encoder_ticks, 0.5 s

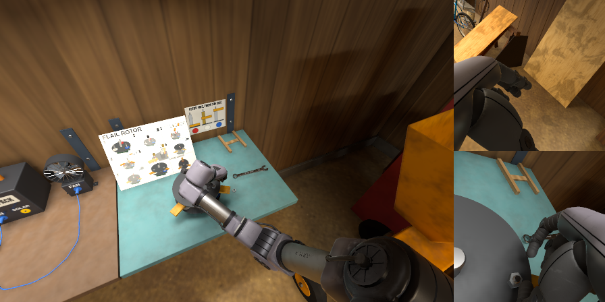R joints 23 13 82 -25 -98 75, 517 -467 154, 0 0 -100, 9 -100 0, 17, tips 15 24 109, 23 68 109, 5 44 74, -11 40 66, -27 38 59. L joints 46 6 103 -55 -106 98, 538 460 522, 71 41 -57, 50 -87 0, 96, tips 15 12 123, 26 -105 124, 5 -106 125, -16 -106 122, -40 -102 103. Torso joints 578. Base. Head -58 45. Camera 203 -69 854, 37 -60 -71, -85 -53 0
2307,2193,2979,1766,938,2905,17,15,24,109,23,68,109,5,44,74,-11,40,66,-27,38,59,2568,2117,3224,1419,843,3169,96,15,12,123,26,-105,124,5,-106,125,-16,-106,122,-40,-102,103,578,0,0,2048,1386,2559

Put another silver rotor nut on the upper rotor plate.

2110,2437,3147,2101,1148,2670,16,15,24,108,23,68,110,5,44,74,-12,40,65,-27,38,59,2568,2117,3223,1419,843,3169,96,15,12,123,26,-105,124,5,-106,125,-16,-106,122,-40,-102,103,578,0,0,2048,1386,2559
